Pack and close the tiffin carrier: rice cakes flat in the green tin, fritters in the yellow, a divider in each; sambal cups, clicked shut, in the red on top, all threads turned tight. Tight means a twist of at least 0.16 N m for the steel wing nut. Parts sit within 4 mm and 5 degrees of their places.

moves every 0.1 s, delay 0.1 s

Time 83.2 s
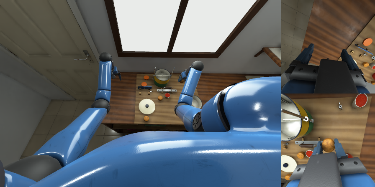C560 R587677385496597524599501516042e560645301 L437666376500600500597500526094e438628298

R500480500e500480500 L500480499e500480500
R500480499e500480500 L500480499e500480500
R500481499e500480500 L500481500e500480500
R500485500e499481499 L500486500e500481499
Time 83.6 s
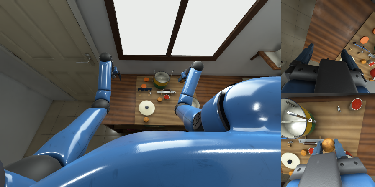C560 R587677385496597524599501516042e560645301 L437666376500600500597500526094e438628299

R500492500e499487499 L500493500e500488499
hold
hold
hold
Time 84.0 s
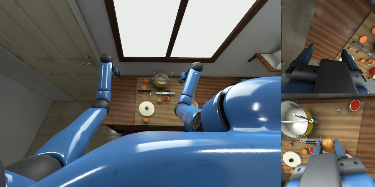C560 R587679385496597524599500516042e560645300 L437668376500600500597500526094e438628298

hold
hold
R495500502500503500500
R490502504499507500500
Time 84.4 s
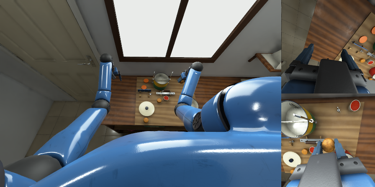C560 R587679385496597524599500515042e560645300 L437668376500600500597500526094e438628298

R484504506498511500500
R479505509498515500500
R472506513498519501500
R466508515497523501500
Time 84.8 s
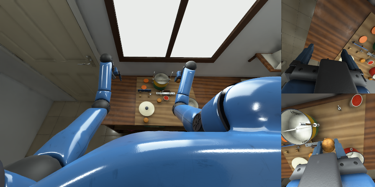C560 R577681389501598521600501492041e555645303 L437668376500600500597500526094e438628298

R462509518496527501500
R460510522496529501500
R464508528497525501500
R471506531498520500500
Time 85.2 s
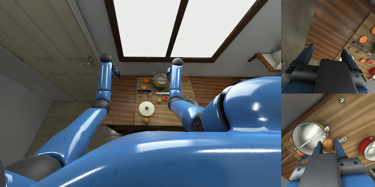C560 R563685397506599514590501457042e550642309 L437668376500600500597500526094e438628298

R481504532499513500500
R490502530500507501500
R497499524500503501500 L500499499
R500498516
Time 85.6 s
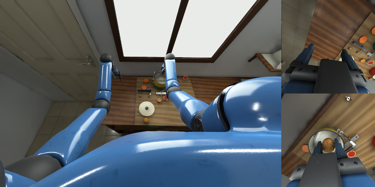C560 R555687412508599511581500441042e546629325 L437668376500600500597500526094e438628298

R500498508
R500499502
hold
hold
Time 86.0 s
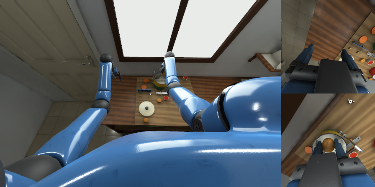C560 R555687414508599511581500442042e546627328 L437668376500600500597500526094e438628298

hold
R500507500
R500515500501501499500
R500520499
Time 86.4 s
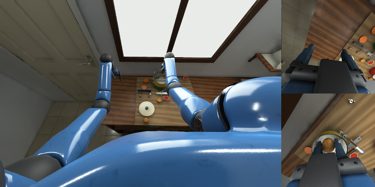C560 R555689414508599511581500442042e546627328 L437668376500600500597500526094e438628298

R500522499
R500521500
R500519500
R501515499
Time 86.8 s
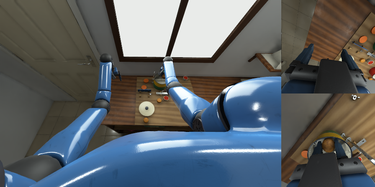C560 R555700414509599511581500441042e546625329 L437668376500600500597500526094e438628298

R501510499500500500504
R501505499
hold
hold
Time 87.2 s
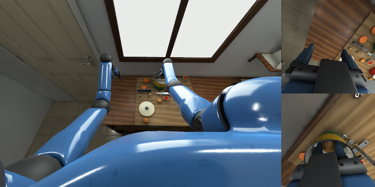C560 R556703414509599511581500441042e546624330 L437668376500600500597500526094e438628298

hold
hold
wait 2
R500492500
R500484500
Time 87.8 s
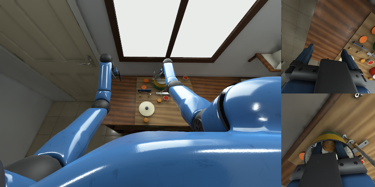C560 R555703414509599511581500441046e546625329 L437668376500600500597500526094e438628298

R500479499
R499477498
R495480493
R489486485
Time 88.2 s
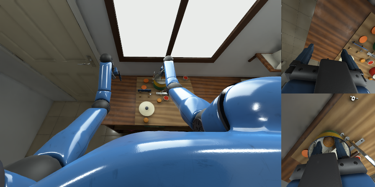C560 R555693413509599512581500441046e546628326 L437668376500600500597500526094e438628298

R482490475
R476491467500500500511
R472493459
R471495454500501500500
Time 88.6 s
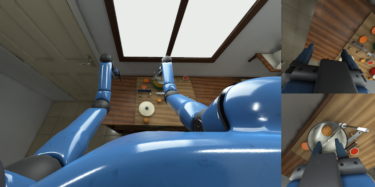C560 R547689401509599512581500441048e542640312 L437668376500600500597500526094e438628298

R472500452500502500500
R474504451500503499500
R477509450501503499500
R479512449501503499500
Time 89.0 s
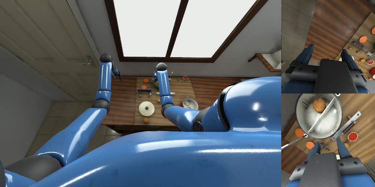C560 R535689380510599513579500439057e539650292 L437668376500600500597500526094e438628298

R480514449501504499500
R481514450501505498500
R481514449501504498500
R481514450501504499500
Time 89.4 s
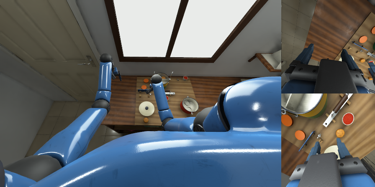C560 R526695358513598515575500434057e540655271 L437668376500600500597500526094e438628298

R481514450501504499500
R481514450501504499500
R481514450501505499500
R481514450502505499500
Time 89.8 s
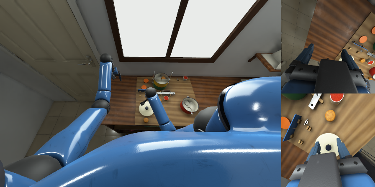C560 R518701336517597516571500429057e547655255 L437668376500600500597500526094e438628298

R481513450502504499500
R482513452501504499500
R484512458500503499500
R486510465500503499500
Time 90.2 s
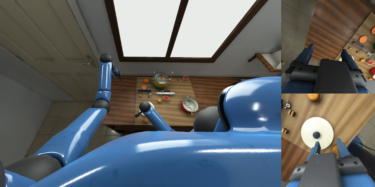C560 R510707314520596518566500425057e557654249 L437668376500600500597500526094e438628298

R490508474
R493505483500501500500
R496502492
hold
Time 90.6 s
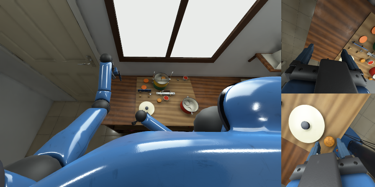C560 R506709304521596519564501423057e561653250 L437668376500600500597500526094e438628298

hold
hold
hold
R499500500
R499501500
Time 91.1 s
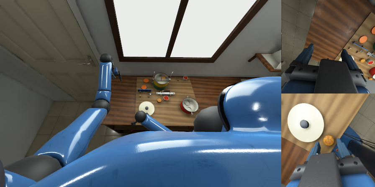C560 R506709304521596518564500423057e561653249 L437668376500600500597500526094e438628298

hold
hold
hold
R500506500500501500500
R500514500
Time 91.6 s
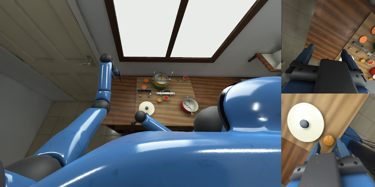C560 R506710304521596518564500423057e560653250 L437668376500600500597500526094e438628298

R501519500
R501520501499500501500
R502518501
R502514501500500500500
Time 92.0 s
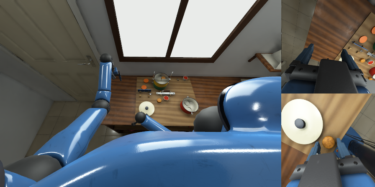C560 R506718305521596517563500422057e560653250 L437668376500600500597500526094e438628298

R501508500
hold
hold
R500500500500500500484
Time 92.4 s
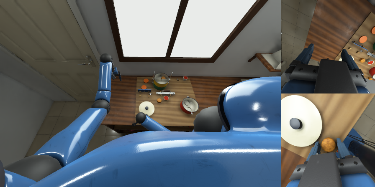C560 R507721305521596517563500422057e559653250 L437668376500600500597500526094e438628298

hold
hold
hold
hold
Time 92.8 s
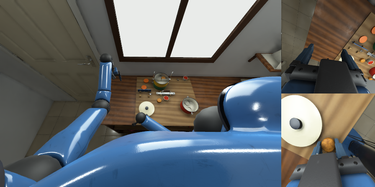C560 R507721305521596517563500422043e559653250 L437668376500600500597500526094e438628298

hold
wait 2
R500492500
R501484500
R501483502500499500500
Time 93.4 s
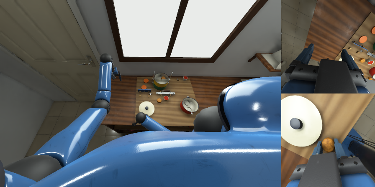C560 R507719305521596517563500423041e560653249 L437668376500600500597500526094e438628298

R502485506500498500500
R505485515500494500500
R508485525499490500500
R511484535499486500500
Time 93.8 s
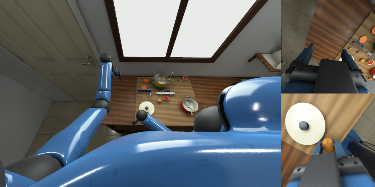C560 R508712310520596518568500427041e558653248 L437668376500600500597500526094e438628298

R513483544499483500500
R515483549498480500500
R516482551498479500500
R517481552499479500500
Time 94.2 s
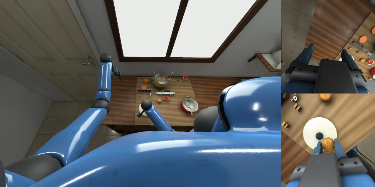C560 R514705329514597519585499448041e548655252 L437668376500600500597500526094e438628298

R517481553499479500500
R517481552498479500500
R516481552498479500500
R516482552499479501500
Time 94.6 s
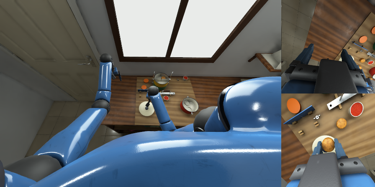C560 R522697352506598520597498477041e541655268 L437668376500600500597500526094e438628298

R517482552499479501500
R517481552499479500500
R516481551499479500500
R516484552498479500500
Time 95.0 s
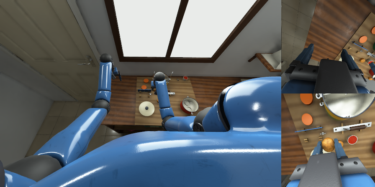C560 R529689375499598518600499510041e540651291 L437668376500600500597500526094e438628298

R516488553498479500500
R516493552499479500500
R514498550499480499500
R511502543499483499500
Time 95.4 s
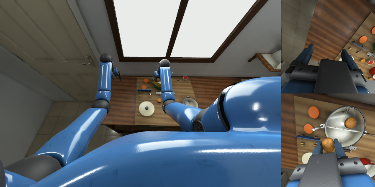C560 R536685398493599514591500541041e542639314 L437668376500600500597500526094e438628298

R509504535500486500500
R506504525500490500500
R503502515500494499500
R501501507501497499500
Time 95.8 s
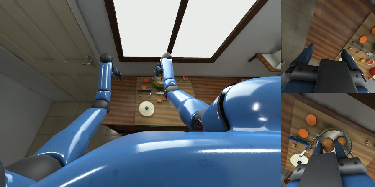C560 R539687412491599511582501557041e544628327 L437668376500600500597500526094e438628298

hold
hold
hold
hold
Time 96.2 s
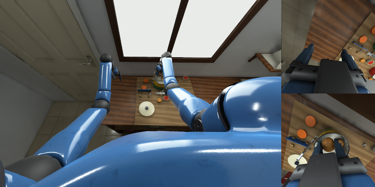C560 R540687414492599511581500559041e544627327 L437668376500600500597500526094e438628298

R501508500
R501516501
R501520501500499500500
R500521500
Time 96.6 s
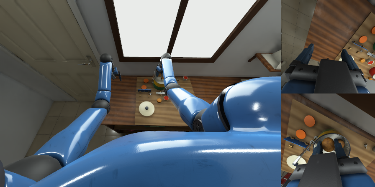C560 R540692414492599511581500559041e544626328 L437668376500600500597500526094e438628298

R500522499
R499520499
R499515499
R499510499500500500504
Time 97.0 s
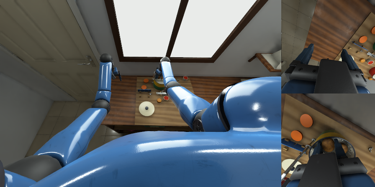C560 R540701414492599511581500559041e544625329 L437668376500600500597500526094e438628298

hold
R500501500
hold
hold
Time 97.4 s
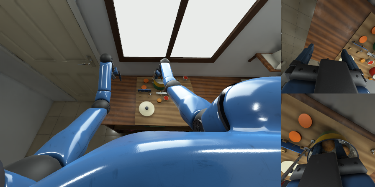C560 R539703414492599511581500559045e544624330 L437668376500600500597500526094e438628298

hold
R500493500
R500485500
R500479499
